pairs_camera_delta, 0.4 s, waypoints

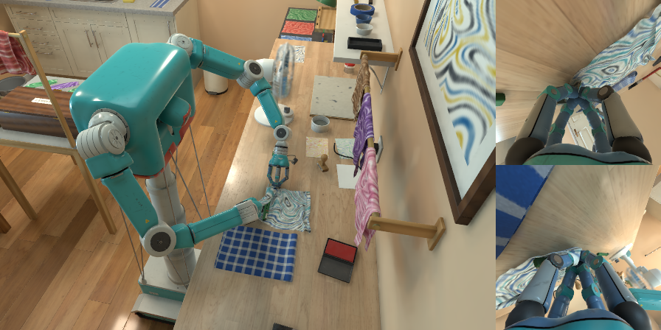R 25 164 1366, 15 4 99, 15 -99 2, 0, tips 0 -8 125, 6 0 126, 0 4 127, -7 0 128. L 120 82 1475, -13 99 4, 98 13 -15, 0, tips 0 7 121, 7 0 120, 0 -6 119, -6 0 119. Base. Camera 2011, -1 -73 -69

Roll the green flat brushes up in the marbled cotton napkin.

R: rotation rx=-0.6 ry=-0.2 rz=-0.5 thumb thumb_x=+0 thumb_y=+17 thumb_z=-10 index index_x=-22 index_y=+0 index_z=-14 middle middle_x=+0 middle_y=-24 middle_z=-14 ring ring_x=+27 ring_y=+0 ring_z=-15 | L: position x=-6 y=-13 z=-4 thumb thumb_x=+0 thumb_y=-7 thumb_z=-4 index index_x=-10 index_y=+0 index_z=-6 middle middle_x=+0 middle_y=+9 middle_z=-5 ring ring_x=+9 ring_y=+0 ring_z=-5 | base forward=+0 left=+0 turn_left=+0.0
